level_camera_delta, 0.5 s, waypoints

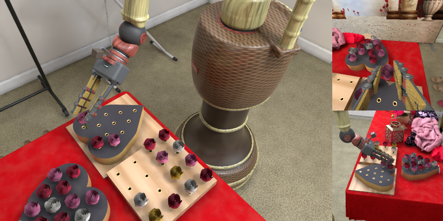R -239 581 489, -51 55 -66, -79 0 61, 30. Camera 747, 0 76 65, 100 0 0

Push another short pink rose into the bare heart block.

R466538539501507500496
